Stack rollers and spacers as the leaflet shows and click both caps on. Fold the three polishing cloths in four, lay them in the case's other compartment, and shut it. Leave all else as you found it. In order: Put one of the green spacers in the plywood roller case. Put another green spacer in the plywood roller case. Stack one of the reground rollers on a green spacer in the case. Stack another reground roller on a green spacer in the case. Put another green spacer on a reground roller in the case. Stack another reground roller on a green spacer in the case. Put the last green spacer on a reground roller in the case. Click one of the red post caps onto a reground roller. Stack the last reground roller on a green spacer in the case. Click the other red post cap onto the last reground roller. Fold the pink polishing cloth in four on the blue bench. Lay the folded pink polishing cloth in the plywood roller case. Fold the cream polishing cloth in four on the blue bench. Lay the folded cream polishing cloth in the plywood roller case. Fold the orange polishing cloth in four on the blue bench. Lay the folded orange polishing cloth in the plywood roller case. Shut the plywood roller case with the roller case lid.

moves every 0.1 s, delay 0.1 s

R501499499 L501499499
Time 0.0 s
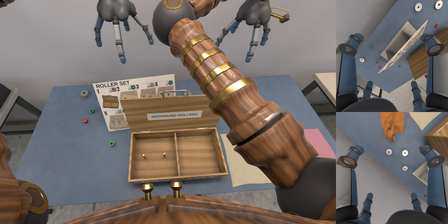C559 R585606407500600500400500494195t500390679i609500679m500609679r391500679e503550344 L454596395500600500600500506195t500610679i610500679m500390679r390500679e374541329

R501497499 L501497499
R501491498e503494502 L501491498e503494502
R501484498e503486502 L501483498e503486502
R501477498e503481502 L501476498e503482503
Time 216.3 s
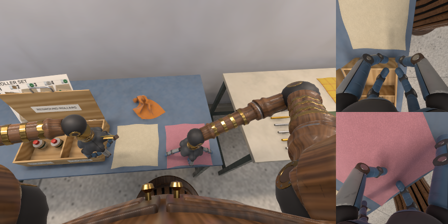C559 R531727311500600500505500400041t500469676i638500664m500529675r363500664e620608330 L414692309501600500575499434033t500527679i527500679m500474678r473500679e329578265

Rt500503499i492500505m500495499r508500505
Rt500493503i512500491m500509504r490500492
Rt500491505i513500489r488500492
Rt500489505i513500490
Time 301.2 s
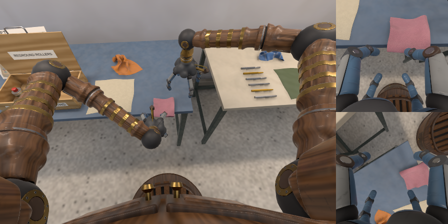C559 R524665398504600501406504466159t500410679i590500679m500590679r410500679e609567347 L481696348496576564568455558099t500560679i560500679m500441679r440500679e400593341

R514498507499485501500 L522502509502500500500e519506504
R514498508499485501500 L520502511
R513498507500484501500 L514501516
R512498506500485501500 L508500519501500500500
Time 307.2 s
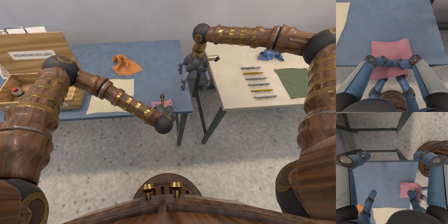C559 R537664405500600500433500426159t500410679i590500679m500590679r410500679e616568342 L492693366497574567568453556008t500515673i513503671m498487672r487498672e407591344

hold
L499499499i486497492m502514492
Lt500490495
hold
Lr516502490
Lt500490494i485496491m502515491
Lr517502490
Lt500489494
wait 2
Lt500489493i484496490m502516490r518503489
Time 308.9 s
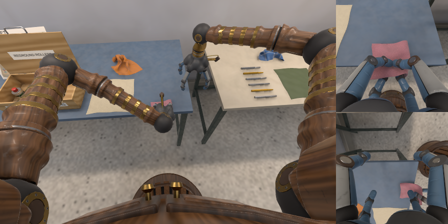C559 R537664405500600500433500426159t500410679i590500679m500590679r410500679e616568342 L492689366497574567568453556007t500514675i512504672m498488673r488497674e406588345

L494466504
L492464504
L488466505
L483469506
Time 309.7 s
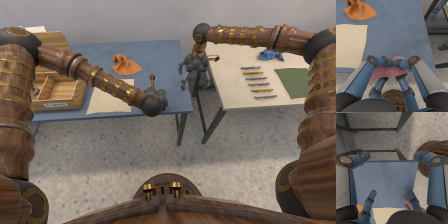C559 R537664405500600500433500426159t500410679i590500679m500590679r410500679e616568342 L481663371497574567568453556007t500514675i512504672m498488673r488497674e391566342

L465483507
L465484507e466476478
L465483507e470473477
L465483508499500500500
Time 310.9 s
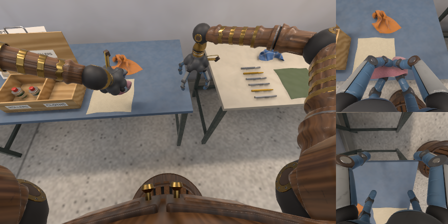C559 R537664405500600500433500426159t500410679i590500679m500590679r410500679e617568342 L435643382497577564568455558007t500514675i512504672m498488673r488497674e352535307

L464494509499500500500e482500472
L464495510e481507472
L463496511e486501476
L463497510500500500500
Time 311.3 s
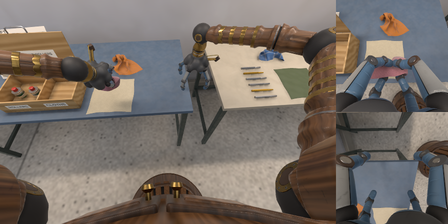C559 R537664405500600500433500426159t500410679i590500679m500590679r410500679e617568342 L418640387497578563568455558007t500514675i512504672m498488673r488497674e343535293

L463498509499500500500
L463497509e490505481
L464497510e490507482
L463498510499500499500e495499487
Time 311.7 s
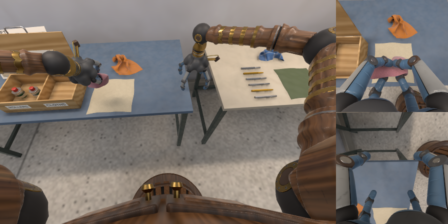C559 R537664405500600500433500426159t500410679i590500679m500590679r410500679e617568342 L402639392497578562568456559007t500514675i512504672m498488673r488497674e339533283

L463497510e499491491
L463496510e499496493
L464496510e495507491
L464497509499500500500e496506494
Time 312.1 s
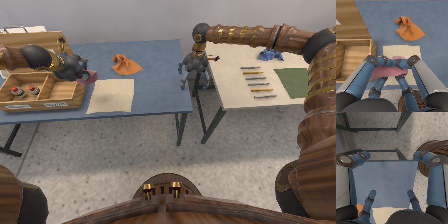C559 R537664405500600500433500426159t500410679i590500679m500590679r410500679e617568343 L385639397498579561568456559007t500514675i512504672m498488673r488497674e337531277

L463497509e499500497
L464497510499499501500e497508498
L464497510e497511500
L464498510499500500500e499506502
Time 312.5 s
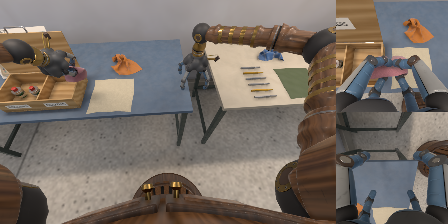C559 R537664405500600500433500426159t500410679i590500679m500590679r410500679e617568343 L368638402497580560568457560007t500514675i512504672m498488673r488497674e335533274

L464500510e501503506
L465501511e501506508
L465501512499500501500e499512507
L465503512e498518508
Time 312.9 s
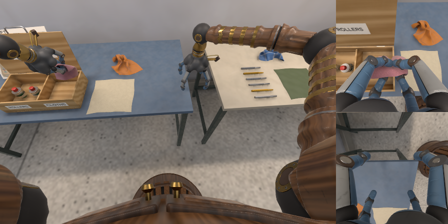C559 R537664405500600500433500426159t500410679i590500679m500590679r410500679e617568343 L352638408498581559568458560007t500514675i512504672m498488673r488497674e335534274

L465505512499500500500e498521509
L467507511
L471510511499499500500
L478516510499499501500
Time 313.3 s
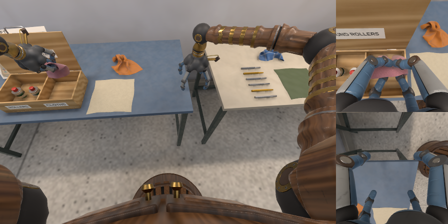C559 R537664405500600500433500426159t500410679i590500679m500590679r410500679e617568342 L336641413498582557568459561007t500514675i512504672m498488673r488497674e334543276

L486523509499500501500
L493527506498500501500
L498526504
L500521502499499501500
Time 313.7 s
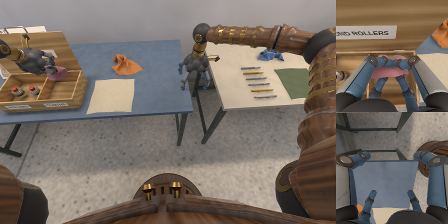C559 R537664405500600500433500426159t500410679i590500679m500590679r410500679e617568342 L329652418498584554568461562007t500514675i512504672m498488673r488497674e334553281

L501516501
L502510500500500500500
hold
hold
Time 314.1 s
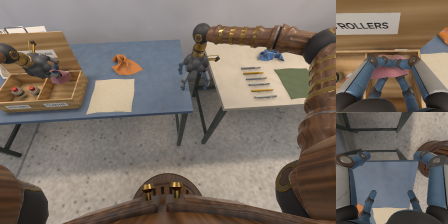C559 R537664405500600500433500426159t500410679i590500679m500590679r410500679e617568342 L329660419498585553567462563007t500514675i512504672m498488673r488497674e335559284

hold
hold
hold
hold
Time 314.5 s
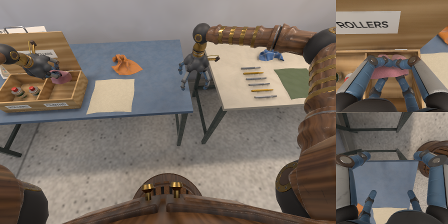C559 R537664405500600500433500426159t500410679i590500679m500590679r410500679e617568342 L329660419498585553567462563007t500514675i512504672m498488673r488497674e335559284

hold
L502497499
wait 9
L501500501
L501502502
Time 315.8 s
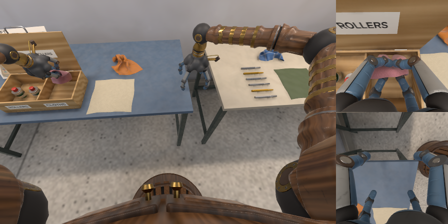C559 R537664405500600500433500426159t500410679i590500679m500590679r410500679e617568342 L329660419498585553567462563007t500514675i512504672m498488673r488497674e335558284

L502505503499500501500
L501507505
L501510505
L502513503
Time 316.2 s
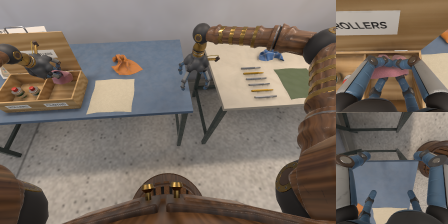C559 R537664405500600500433500426159t500410679i590500679m500590679r410500679e617568342 L329662421497585553568463564007t500514675i512504672m498488673r488497674e336560287

L501514500
L501513498499500500500
L502513495498500500500
L502513492497500501500
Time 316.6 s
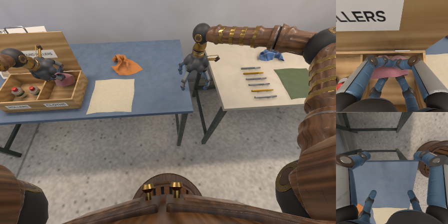C559 R537664405500600500433500426159t500410679i590500679m500590679r410500679e617568342 L329669421498586552568463564007t500514675i512504672m498488673r488497674e337565289

L501512490496500501500
L502510489495500500500
L502509488495499499500
L502509489495499500500
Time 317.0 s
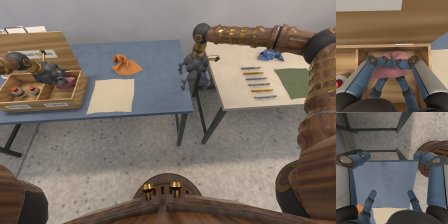C559 R537664405500600500433500426159t500410679i590500679m500590679r410500679e617568342 L329675418497588546568467566007t500514675i512504672m498488673r488497674e338567290

L501509489494500500500
L502508490494500500500
L502508489494500500500
L502508490494500500500
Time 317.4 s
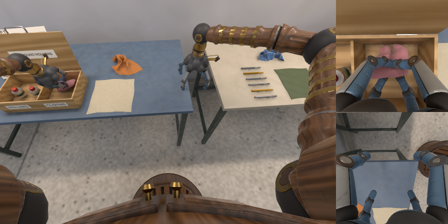C559 R537664405500600500433500426159t500410679i590500679m500590679r410500679e617568342 L329680413498592539567473569007t500514675i511504672m498488673r488497674e339568291

L502507490494500499500i485496491
L502507491494500499500
L501506491494500500500
L501506491494500500500
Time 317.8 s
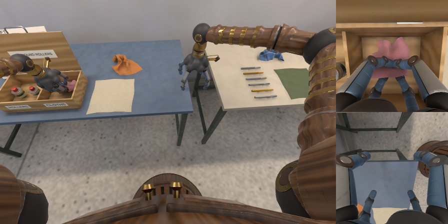C559 R537664405500600500433500426159t500410679i590500679m500590679r410500679e617568342 L329684409499595531567478571007t500514675i511504672m498488673r488497674e340569293

L501505492494500500500
L502505492494500500500
L502505492494500500500
L502505492494500500500
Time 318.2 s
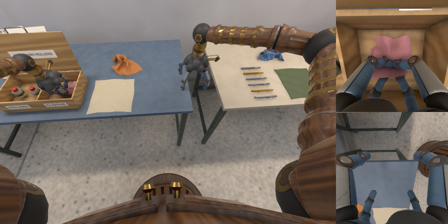C559 R537664405500600500433500426159t500410679i590500679m500590679r410500679e617568342 L330687405499598522567485573007t500514675i511504672m498488673r488497674e341570296

L501504494495500500500
L501503495496500500500
L501502495496500500500t500489493
L501502496r518503488
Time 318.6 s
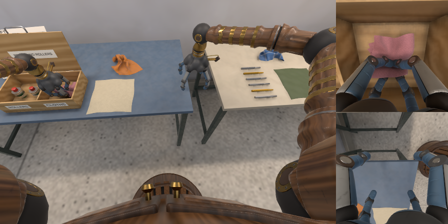C559 R537664405500600500433500426159t500410679i590500679m500590679r410500679e617568342 L330690402499599514567490574007t500514674i511505672m498487673r487497674e343572299

hold
hold
hold
L501499498499500500500
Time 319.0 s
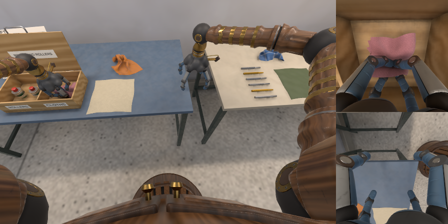C559 R537664405500600500433500426159t500410679i590500679m500590679r410500679e617568342 L330690402499599513567491574007t500514674i511505672m498487673r487497674e344572300

hold
hold
L501500497
L501500494
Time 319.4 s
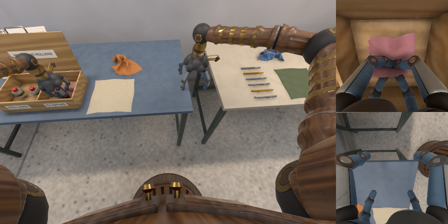C559 R537664405500600500433500426159t500410679i590500679m500590679r410500679e617568342 L330690401499599512567492574007t500514674i511505672m498487673r487497674e344572300

L501500490
L502500488
L501500489m502517489
L501500492
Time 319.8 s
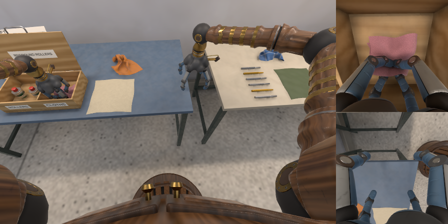C559 R537664405500600500433500426159t500410679i590500679m500590679r410500679e617568342 L330691398499599512567492574007t500514674i511505672m498487673r487497674e342571297

R501499499 L501500495500500500500
hold
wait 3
L501498498t500490494i487496492m502515491r516503490
L501496498t500499499i497496499m502504498r505503497
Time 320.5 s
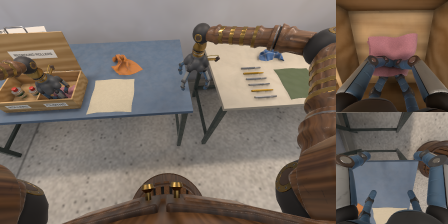C559 R537664405500600500433500426159t500410679i590500679m500590679r410500679e617568342 L330691397499599513567491574007t500514674i511505672m498487673r487497674e341571296

L501495499t500509503i511496505m501491504r491503503
L501495499t500511504i513496506m501488505r488503504
L501495499t500516504i520495506m501482505r482503505
L501495500t500507502i509498503m501491503r491501503
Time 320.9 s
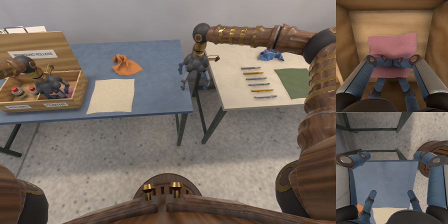C559 R537664405500600500433500426159t500410679i590500679m500590679r410500679e617568342 L330690396499599512567491574020t500521677i519502676m499481676r481499676e341570295

L501496500t500507501i509499501m500491501r491500501
L501496499t500501500i502500500m500497500r497500500
L501496499t500506500i507500500m500493500r493500500
L501496499t500502500i502500500m500498500r498500500
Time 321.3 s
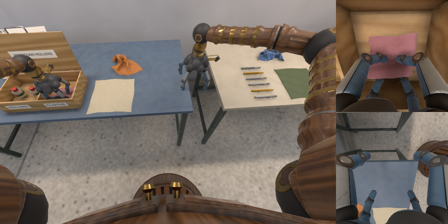C559 R537664405500600500433500426159t500410679i590500679m500590679r410500679e617568342 L330688396499599512567492574042t500531679i531500679m500469679r470500679e341569295

L501496499t500507500i507500500m500493500r493500500
L501495499t500502500i502500500m500498500r498500500
L502494499t500507500i507500500m500493500r493500500
L502493499t500502500i502500500m500498500r498500500
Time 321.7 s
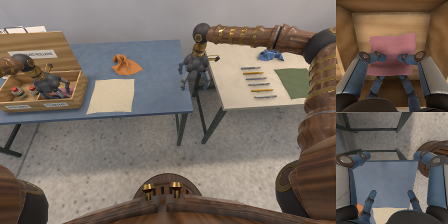C559 R537664405500600500433500426159t500410679i590500679m500590679r410500679e617568342 L330687396499599512567491574053t500536679i536500679m500464679r464500679e341568295

L501491499t500507500i507500500m500493500r493500500
L501488499t500502500i502500500m500498500r498500500
L501485499t500507500i507500500m500493500r493500500
L501482498t500505500i506500500m500494500r494500500
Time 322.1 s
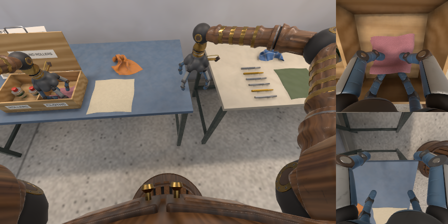C559 R537664405500600500433500426159t500410679i590500679m500590679r410500679e617568342 L330684396499599512567491574063t500542679i541500679m500459679r459500679e340566294

L501480497
L501477495
L501474493
L502471491
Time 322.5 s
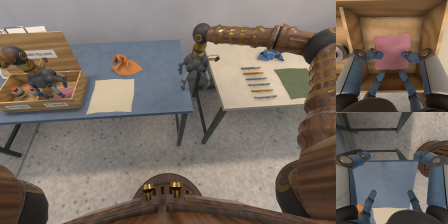C559 R537664405500600500433500426159t500410679i590500679m500590679r410500679e617568342 L330675395499599512567491574074t500547679i547500679m500453679r453500679e339560292

L502470490
L501471491
L501474492
L501477493
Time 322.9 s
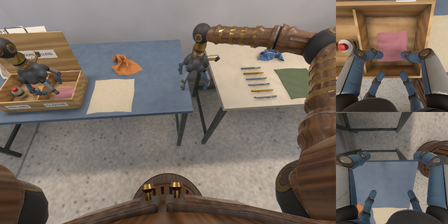C559 R537664405500600500433500426159t500410679i590500679m500590679r410500679e617568342 L330663392499599513567491574074t500547679i547500679m500453679r453500679e337551287

L501486496
hold
L501499499
hold
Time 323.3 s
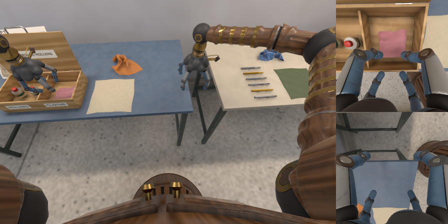C559 R537664405500600500433500426159t500410679i590500679m500590679r410500679e617568343 L330657390499599512567491574074t500547679i547500679m500453679r453500679e336547285

R501500498t500506500i498500500m500497500r504500500 L502499499t500502500i502500500m500498500r498500500
R502500495501500500500t500512500i492500500m500491500r509500500 L508498499t500508500i508500500m500492500r492500500
R502501491502500500500t500514500i489500500m500487500r513500500 L515498499t500513500i513500500m500487500r487500500
R502502486504500500500t500508500i489500500m500487501r513500501 L522497500499500500500t500517500i517500500m500483500r483500500
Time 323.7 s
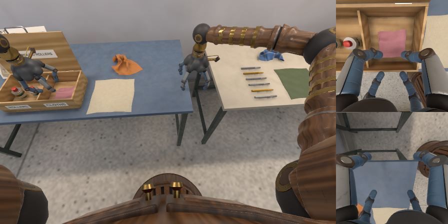C559 R537664404500600500433500426151t500416679i588500679m500587679r414500679e618568342 L332657390499599512567491574079t500550679i549500679m500451679r451500679e337546285

R503504482505500501500i489500500m500487500r513500500e511498493 L528497500t500517500i518500500m500482500r482500500
R503505477506500501500t500501500i488500500m500488500r512500500 L536497501499500500500t500518500i519500500m500481500r481500500
R503506474507500500500t500503500i488500500m500488500r512500500 L542497501498500500500t500514500i516500500m500484500r484500500
R503507472507500501500t500506500i488500500m500488500r512500500 L545497501
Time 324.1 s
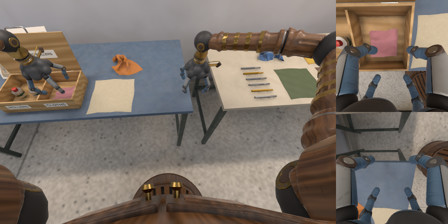C559 R538666397500600508433506426127t500424679i574500679m500571679r430500679e624567338 L343657391499599511567492574121t500571679i570500679m500430679r430500679e338543287

R503507472507500501500t500510500i488500500m500488500r512500500 L545497501498500500500e512492519
R503506472507500501500t500511500i488500500m500488500r512500500 L544498501e513493521
R503506472507500500500t500512500i488500500m500488500r512500500 L544500502498501500500
R503507472507500500500t500512500i487500500m500488500r512500500 L542505504
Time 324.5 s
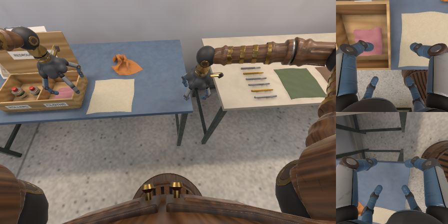C559 R538669386499598519433514427103t500434679i559500679m500557679r444500679e631568333 L363656392499600508567495574139t500579679i580500679m500420679r420500679e343538294

R502507472506499501500t500513500i487500500m500488500r512500500e509507491 L541509506498500499500
R503507473506500501500t500513500i489500500m500495500r505500500e509507491 L540512508498500499500
R503508473507500500500t500513500i494500500m500495500r505500500 L540514509498500500500
R502509474508500500500t500503499i496500499m500495499r505500499 L540516509498500500500
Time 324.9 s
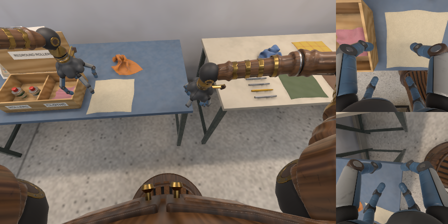C559 R539672374498596529433521429074t500450679i545500679m500544679r457500679e636571328 L381660394499600505567496574139t500579679i580500679m500420679r420500679e349540304

R501511475507500501500t500508497i485500495m500484495r516500495 L540517509
R502513476508500501500t500502499i497500499m500498499r502500499 L539516510499500500500
R501515476508500500500t500510498i490500497m500492497r508500497 L538516510498500500500
R501517477509500500500t500498502i507500503m500507503r493500503 L538517509
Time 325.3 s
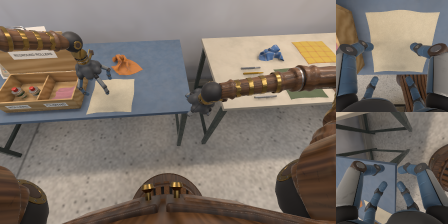C559 R540677364498591541433529432055t500459677i534500676m500534676r467500676e639579323 L398668399499600502567499574139t500579679i580500679m500420679r420500679e357545316

R500518479509500500500t500499501i506500502 L536519509499500499500
R500519479509500501500 L532525508
R500519479508500501500 L525530507
R500516482507500500500 L516530504
